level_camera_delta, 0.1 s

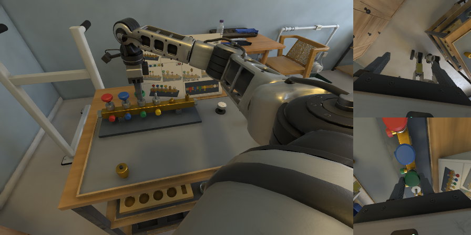R -142 324 484, -1 100 1, -20 -1 98, 38. L -425 198 -60, 0 100 0, 69 0 73, 110. Base. Head -47 43. Camera 1271, 0 68 73, 100 0 0

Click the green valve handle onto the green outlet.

R501497500499500499490 L499500502500500500500
